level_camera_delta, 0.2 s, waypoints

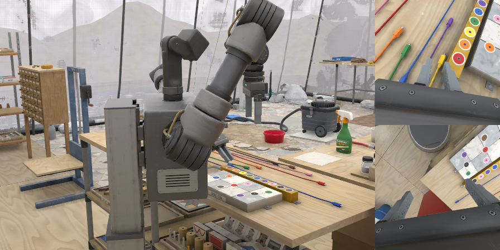R 211 287 1437, 0 100 0, -10 0 99, 110. L 182 594 1988, 54 72 -43, -63 0 -78, 24. Base. Camera 659, 0 21 98, 100 2 0

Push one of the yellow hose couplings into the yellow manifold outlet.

R500500499 L500499500500500500500 B500500500
